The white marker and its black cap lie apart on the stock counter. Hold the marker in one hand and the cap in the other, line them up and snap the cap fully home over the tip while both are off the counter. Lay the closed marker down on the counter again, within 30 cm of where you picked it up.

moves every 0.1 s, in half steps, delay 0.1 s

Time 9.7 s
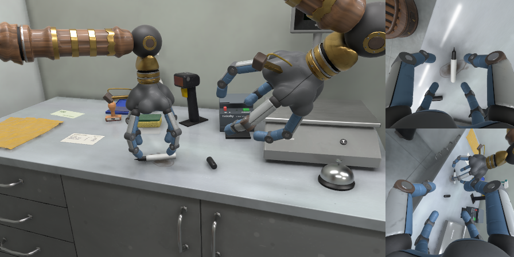C522 R526558415437561548545478587099t500441679i559500679m500559679r441500679e481460375 L471595462500600499420500559099t500560679i559500679m500441679r441500679e378513413

hold
R499498497
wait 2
R502498497
R501496494
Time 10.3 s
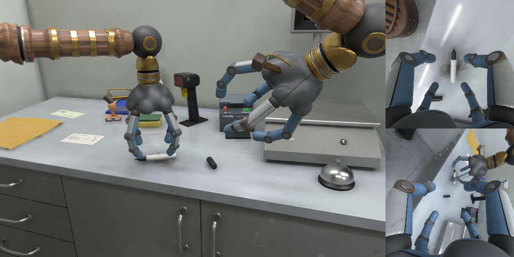C522 R526558415437561548545478587099t500441679i559500679m500559679r441500679e481460375 L471596462500600500420500559099t500560679i559500679m500441679r441500679e379513413

hold
hold
hold
L498500499t500495500i494500500m500506500r506500500
L498502503t500489500i488500500m500512500r512500500
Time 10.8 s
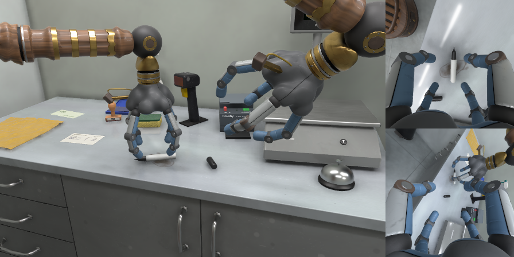C522 R526558414437561548545478587099t500441679i559500679m500559679r441500679e480460375 L471596462500600500420500559099t500559679i559500679m500441679r441500679e379513413

L498504503t500488500i488500500m500512500r512500500
L498506503t500488500i487500500m500513500r513500500
L497508501t500488500i487500500m500513500r513500500
L497508501t500488500i488500500m500512500r513500500
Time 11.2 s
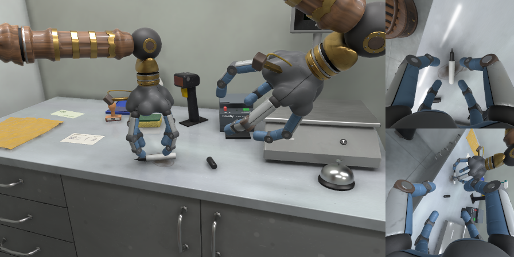C522 R526558414437562548545478587099t500441679i559500679m500559679r441500679e480460375 L470597463500600500420500559069t500544679i544500679m500456679r456500679e379513413

L497508501t500497499i495500498m500505498r505500498
L498508499t500490496i484500494m500516494r516500494
L498508499t500499500i499500500m500501500r501500500
L500508500t500492498i490500497m500510497r511500497
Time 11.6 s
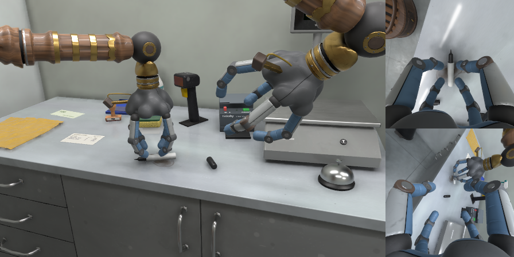C522 R526558414437562548545478587099t500441679i559500679m500559679r441500679e480460375 L470600464500600500419500559043t500533677i530500676m500470676r470500676e380513412

L501508498t500487494i482500491m500518491r518500491
L499508497t500502501i502500501m500498501r498500501
L499510497503500499500t500507504i511500505m500489505r489500505
L499510497
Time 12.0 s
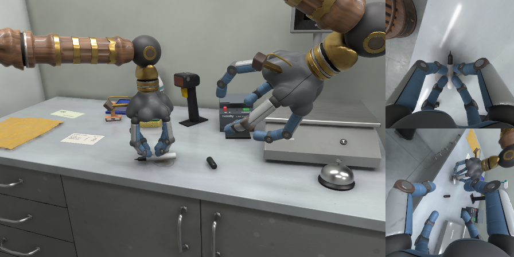C522 R526558414437562548545478587099t500441679i559500679m500559679r441500679e480460375 L470602464500600500420500559033t500529676i524500674m500476674r477500674e380514412

L499508497m500494503
L499508497i502500501
L501508498
L501508498
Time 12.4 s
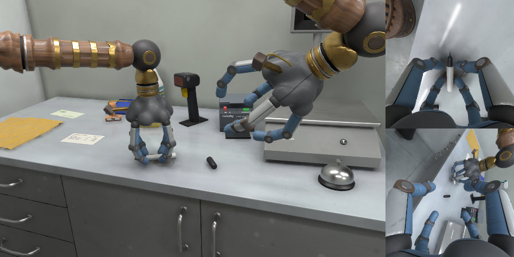C522 R526558414437562548545478587099t500441679i559500679m500559679r441500679e480460375 L469605464500600500420500559048t500534679i534500679m500466679r467500679e380515411

L500508496
L499498497
hold
hold
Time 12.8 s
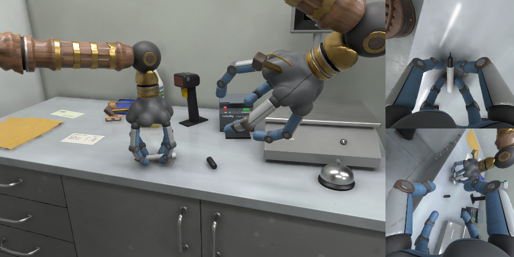C522 R526558414437561548545478587099t500441679i559500679m500559679r441500679e481460375 L470605464500600500420500559048t500534679i534500679m500467679r467500679e381516411

hold
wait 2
L500504496t500497500i497500500m500503500r502500500
L499510497t500492500i492500500m500509500r508500500
L499510497t500488500i488500500m500512500r512500500
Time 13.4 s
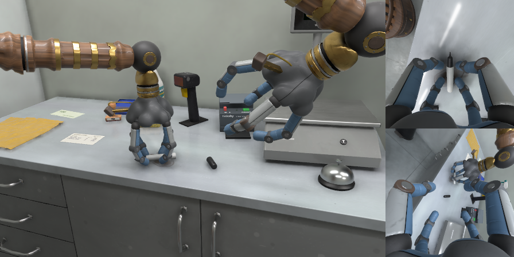C522 R526557414437561548545478587099t500441679i559500679m500559679r441500679e480460375 L470605464500600500420500559045t500532679i532500679m500468679r468500679e381516411

Lt500499499i498500499m500502499r502500499
Lt500496498i493500497m500507497r507500497
Lt500494497i491500496m500509496r508500496
hold
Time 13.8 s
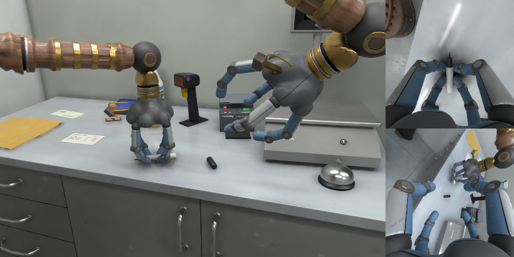C522 R526558414437561548545478587099t500441679i559500679m500559679r441500679e481460375 L470605464500600500420500559029t500525677i525500677m500476677r475500677e381516411

hold
Li494501498
hold
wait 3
R501498498501500503500t500506500i494500500m500494500r506500500 L500486496i495502497m499506497r506498497
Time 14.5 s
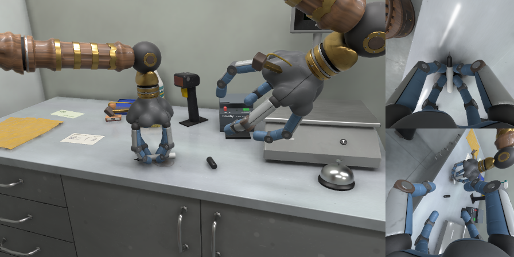C522 R526558414437561548545478587099t500441679i559500679m500559679r441500679e481460375 L470605464500600501420499559026t500523677i523499677m501478677r477501677e381516411

R502496497504500505500t500512500i489500500m500489500r511500500 L501462494499502497500
R503494495506500506500t500512500i488500500m500488500r512500500 L505438491499512493500m498506497
R503492495505500507500t500513500i488500500m500488500r512500500 L512428484500522488500
R502494497505500507500t500513500i488500500m500488500r512500500 L518426476500528484500i494503498
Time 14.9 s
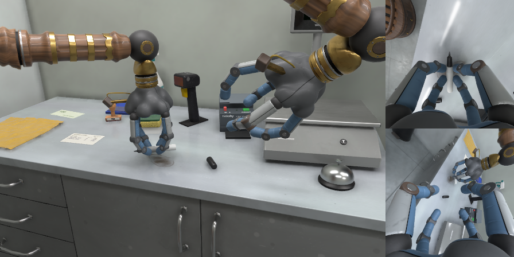C522 R526557414435558550546477586076t500453679i549500679m500549679r451500679e483460375 L471596463504600500424502564026t500523678i523500677m501478677r477501677e378515412

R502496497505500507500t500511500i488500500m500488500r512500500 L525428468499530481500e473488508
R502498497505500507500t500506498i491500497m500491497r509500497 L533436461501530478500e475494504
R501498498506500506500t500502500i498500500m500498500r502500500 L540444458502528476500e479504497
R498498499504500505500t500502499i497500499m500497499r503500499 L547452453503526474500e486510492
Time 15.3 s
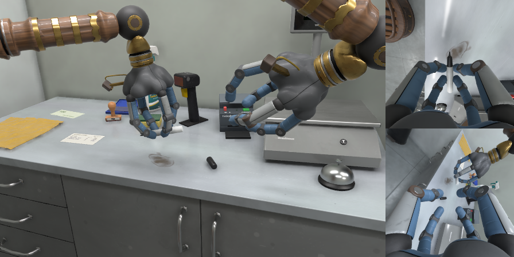C522 R526556414432552552547477585050t500465678i536500678m500536678r464500678e487461375 L477581456519598499441512580026t500524678i523500678m501478677r477501677e369513413

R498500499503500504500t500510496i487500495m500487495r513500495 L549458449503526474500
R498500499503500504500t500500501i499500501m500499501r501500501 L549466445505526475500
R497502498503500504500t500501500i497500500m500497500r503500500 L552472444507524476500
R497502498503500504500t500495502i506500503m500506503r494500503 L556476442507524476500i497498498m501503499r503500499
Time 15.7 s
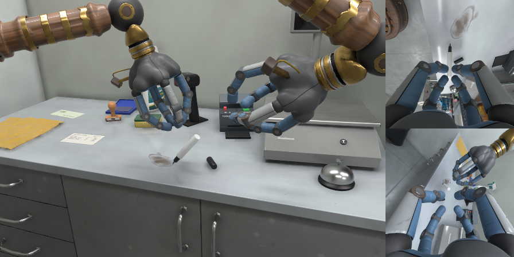C522 R526556415431549553547476585042t500469678i531500677m500531677r470500677e488462375 L489573445537593497461518590018t500520676i519502676m499482675r481499675e366516410

R496502500t500497501 L555480443507524479500i499498499
R496502503502500501500 L541486456508520486500t500501503i503498504m501496504r497501504
R497502501 L519494479504510493500t500504502i504499503m500495503r495501503
R499500497 L503498495t500504502i505500503m500494503r494500503
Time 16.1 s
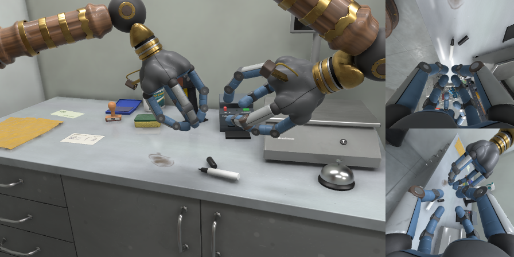C522 R525557416430547553548476585049t500466679i534500679m500534679r466500679e489463375 L499569435548588495479517596019t500520678i519500677m500481677r481500677e367521407

Lt500500501i501500501m500499501r499500501
Lt500496499i495500498m500505498r505500498
Lt500499500i500500501m500500501r500500501
Lt500499500i499500500m500501500r501500500
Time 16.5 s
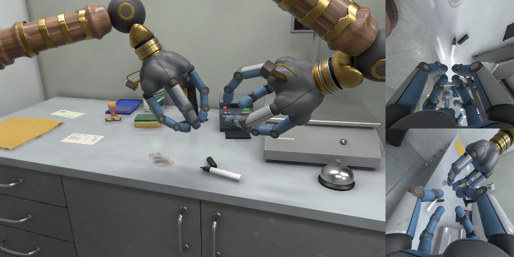C522 R524557416430547553548476584049t500466679i534500679m500534679r466500679e489463375 L499569435548587495479517596019t500520678i519500678m500481677r480500677e366521407

Lt500497499i496500498m500504498r504500498
Lt500503501i503500501m500497501r497500501
R513502498497500498500 L509508500501500507500t500509501i510500501m500490501r491500501
R526506499494500494500 L519520506503502515500t500512501i513500502m500487502r487500502
R538510498492500493500 L535536511504502525500
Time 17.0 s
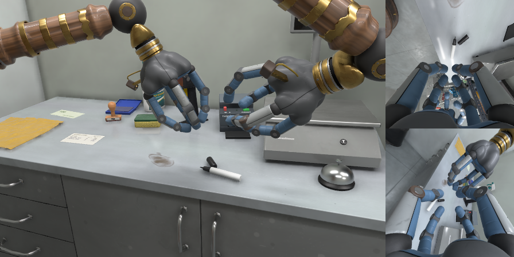C522 R525557416430549553548476585049t500466679i535500679m500534679r466500679e489463374 L500570435546588495478517596026t500523679i522500678m500478678r478500678e368520408

R542510498490500494500 L550552510505502532500i505500500
R539508499490500494500 L560560504505502532500m500498500
R531506499492500493500 L557562500505502532500
R520504497494500494500 L548562497506502531500
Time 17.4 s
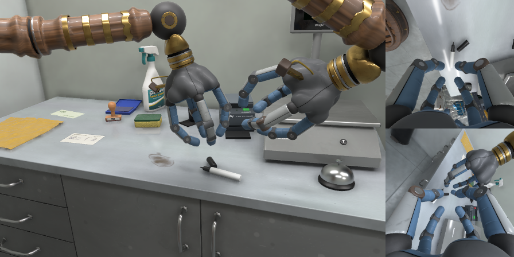C522 R534560416432555549546481587049t500466679i535500679m500534679r465500679e493465374 L509581438526596496478510597042t500531679i531500679m500469679r469500679e390512412

R511502497497502498500 L537560495507502529500
R504500497498502499500 L521548496505502524500
R501498498 L509536496505500516500
R498498499498500499500e514498499 L501520498504500509500
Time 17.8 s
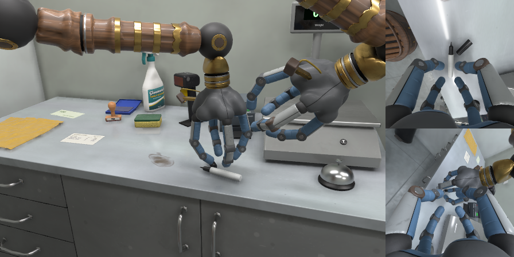C522 R538561416434558547546482587049t500466679i535500679m500534679r465500679e494466374 L517595438504600498478502598043t500531679i531500679m500469679r468500679e415506408

Re514498499
hold
hold
hold
